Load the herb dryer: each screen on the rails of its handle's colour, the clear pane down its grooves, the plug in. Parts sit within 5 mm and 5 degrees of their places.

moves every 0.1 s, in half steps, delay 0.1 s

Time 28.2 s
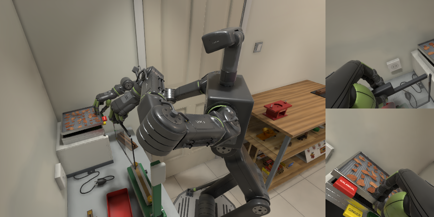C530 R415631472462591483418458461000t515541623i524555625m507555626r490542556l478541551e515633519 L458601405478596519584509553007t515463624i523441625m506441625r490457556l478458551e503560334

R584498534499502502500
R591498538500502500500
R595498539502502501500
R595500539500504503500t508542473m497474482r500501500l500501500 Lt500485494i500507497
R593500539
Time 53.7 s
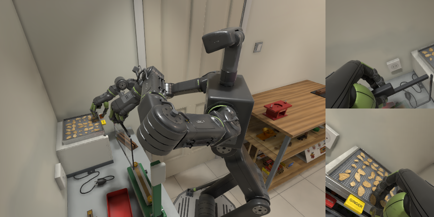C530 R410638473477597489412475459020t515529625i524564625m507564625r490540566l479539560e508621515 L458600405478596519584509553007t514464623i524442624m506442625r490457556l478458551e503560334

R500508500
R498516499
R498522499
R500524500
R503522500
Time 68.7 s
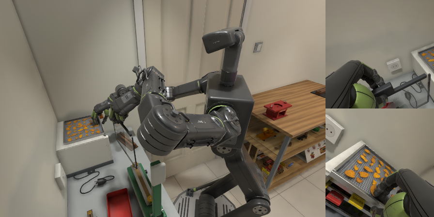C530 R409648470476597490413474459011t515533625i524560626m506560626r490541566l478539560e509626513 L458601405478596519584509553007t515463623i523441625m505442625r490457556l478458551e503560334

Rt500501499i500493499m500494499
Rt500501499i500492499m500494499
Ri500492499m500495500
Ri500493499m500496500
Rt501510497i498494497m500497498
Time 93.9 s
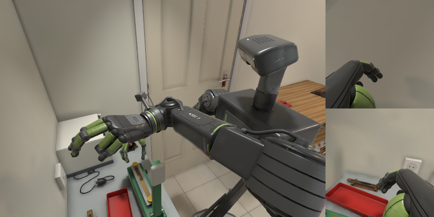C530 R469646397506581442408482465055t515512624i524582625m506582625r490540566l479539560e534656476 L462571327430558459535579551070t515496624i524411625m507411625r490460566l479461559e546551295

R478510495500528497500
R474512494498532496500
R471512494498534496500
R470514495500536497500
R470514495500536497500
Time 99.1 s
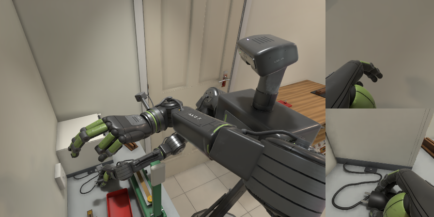C530 R422698407447583484472500596028t515527623i523571625m506570624r490540562l479539556e518660433 L462571327430558459535579551070t515496624i524411625m507411625r490460566l479461559e546550295

Rt503524492r500500497l500500498
Rm499488496r500500497l500500498
R503490500
R503480500r500501498l500501498
R503470500
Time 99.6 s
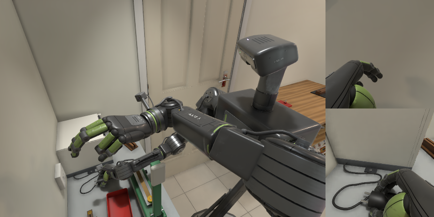C530 R422696407447583484472500596028t515528623i524571625m506570624r491540558l479540553e518660434 L462571327430558459535579551070t515496624i524411625m507411625r490460566l479461559e546550295

R501460498
R503460500r499501499l500501499e488492505
R503466500
R502478501
Rr500501499l500501499
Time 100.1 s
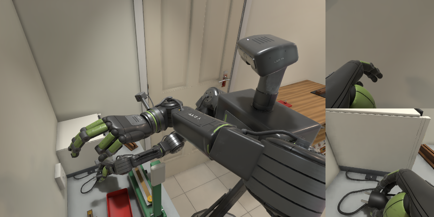C530 R422688407446583484472500596028t515528623i524571625m506570624r490541557l478541552e516659435 L462571327430558459535579551070t515496624i524411625m507411625r490460566l479461559e546550295

R503496500
hold
hold
R495486496500498500500
R488476490
R477462483497496500500
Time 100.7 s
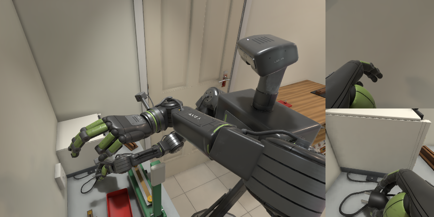C530 R420685405447583483471500596028t515528623i524571625m506570624r490542556l478542551e514658434 L462571327430558459535579551070t515496624i524411625m507411625r490460566l479461559e546550295

R471450478497494500500
R465438473497492500500
R462432470497492500500
R459434471497492500500
R458442472497492500500
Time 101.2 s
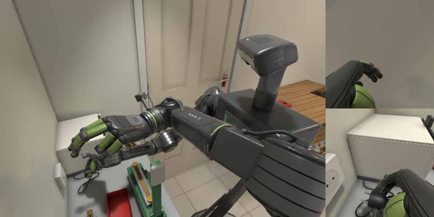C530 R410670399448583478464503593028t515528623i524571625m506570624r490542556l478542551e505649428 L462571326430558459535578551070t515496624i524411625m507411625r490460566l479461559e546550295

R458456475
R461468478
R472478484500498500500
R481486489
R491492495
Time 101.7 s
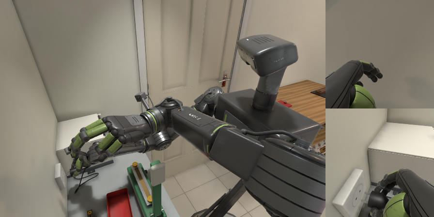C530 R400663393450583475462504592028t515528623i524571625m506570624r490542556l478542551e499640421 L462571326430558459535578551070t515496624i524411625m507411625r490460566l479461559e546550295

R498494499
hold
hold
R502506501499500504500
R500512503499500507500
R500508503
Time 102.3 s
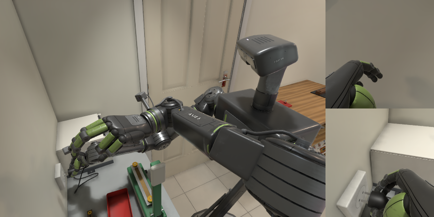C530 R399665393447581475462504592028t515528623i524571625m506570624r490542556l478542551e499641421 L462571326430558459535579551070t515496624i524411625m507411625r490460566l479461559e546550295

R498498499
R497496497502502501500
R495496496
R494496495500504500500
R494496495500506500500
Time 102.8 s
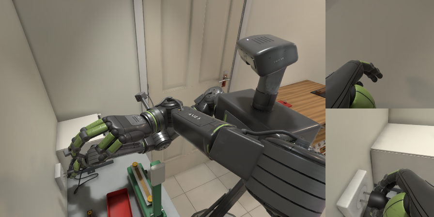C530 R397665393446581476463503593028t515528623i524571625m506570624r490542556l478542551e498639419 L462571326430558459535579551070t515496624i524411625m507411625r490460566l479461559e546550295

R494496495500508500500
R493496496500508500500
hold
hold
hold
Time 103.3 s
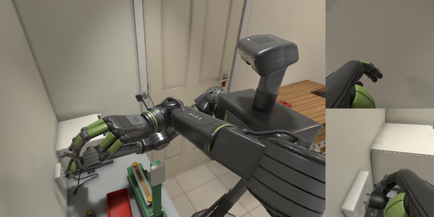C530 R396665392446581479468503595028t513528623i524571625m506571624r490542556l478542551e497635416 L463570326429558459535579551070t515496624i524411625m507411625r490460566l479461559e546550295

R493496496
R488496495500502503500
R487496494
R485496493t506518495i499490498m501491497r500501500
R491498495500500500500t501506498i499497499m500497499
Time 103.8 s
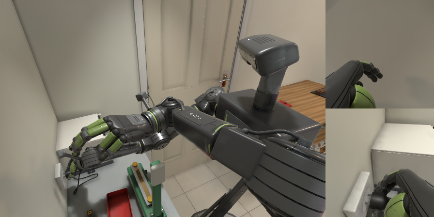C530 R395665391445581479469503595028t512528623i523570625m505571625r490542556l478542551e496632414 L463570327429558459535579551070t515496624i524411625m507411625r490460566l479461559e546551295

R498494499500498500500t500499500i500501500m500501500r500499500
R500496500500494500500t500497500i500503500m500503500r500499500
R504498501502492501500
Ri500502500
R509496502499498502500
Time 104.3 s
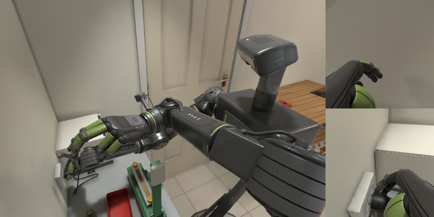C530 R394665391446581478465503594034t512525623i523574625m506574625r490542556l478542551e496634416 L462571326430558459535578551070t515496624i524411625m507411625r490460566l479461559e546550295

R512496505495498509500t501497500i500499500m500499500r500500502l500499501
R515500507494498516500t503497501i501500500m501500500r500498510l501497509e515536531
R521504510491496523500t503505500i500497500m500498500r500499509l501497508
R522502511488496529500t503514498i500494499m500494499r500500504l501499504
R525504514488496532500t503523494i499490498m500490497r500500497l500501498
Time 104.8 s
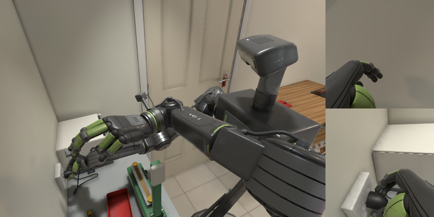C530 R397665393436571472463503593033t514525624i524573625m506573625r490540565l479539558e502645425 L462571326430558459535578551070t515496624i524411625m507411625r490460566l479461559e546550295

R524504512488494532500t503526492i499486497m500488496r500500497l501500497
R522502511489494528500i498486497m500490497r500500497l501501498
R519500508491496523500t502514496i499489498m500496500r500500497l501501498
R513500506493498518500t502505499i499493499l500500498
R509502505495498512500t500498502i500496500m500502503r500501498l500500498
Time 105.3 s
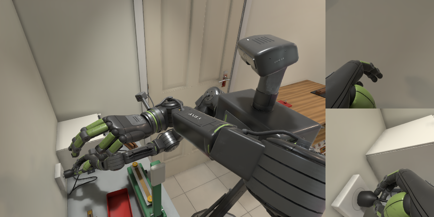C530 R402665395421550464459500591004t516543620i523564624m506560621r490540560l479540554e511655434 L462571327430558459535579551070t515496624i524411625m507411625r490460566l479461559e546551295

Rt499495502i500499500m500503502
Rm500502502r499501501l500500501
R501496498t499499501i500499501m500500501r499500502l500500502
R497498497t500501500i500498500m500499500
R492498494t500503499m500498499r500500501
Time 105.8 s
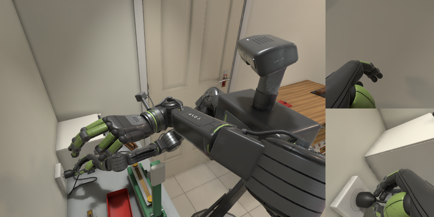C530 R402665396420546463458500591009t515538623i523563625m506562624r490541560l479540555e512656434 L462571327430558459535579551070t515496624i524411625m507411625r490460566l479461559e546551295

R490496494t500499502i501503501m500497501r500499506l500499505
R487496491t500494502
R482496490m500498501
R481498489t502502500i500498500r500500501
R480498486t503510498i499495499m500498499r500500498l501500499
